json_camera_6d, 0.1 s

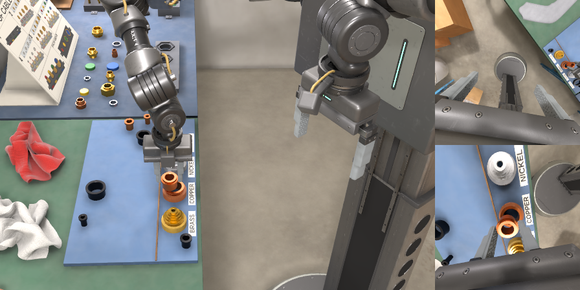R -117 75 1354, -3 71 70, 100 -2 6, 41. L 170 6 856, -2 76 65, -60 -53 60, 110. Camera 1020, 2 -76 -65
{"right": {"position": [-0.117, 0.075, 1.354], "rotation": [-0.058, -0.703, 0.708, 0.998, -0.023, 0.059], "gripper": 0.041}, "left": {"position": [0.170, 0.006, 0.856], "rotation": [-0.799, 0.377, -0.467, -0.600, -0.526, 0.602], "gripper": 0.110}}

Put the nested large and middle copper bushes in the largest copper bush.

{"right": {"position": [-0.108, 0.074, 1.363], "rotation": [-0.058, -0.709, 0.703, 0.998, -0.027, 0.056], "gripper": 0.031}, "left": {"position": [0.170, 0.006, 0.855], "rotation": [-0.798, 0.378, -0.469, -0.602, -0.526, 0.601], "gripper": 0.110}}
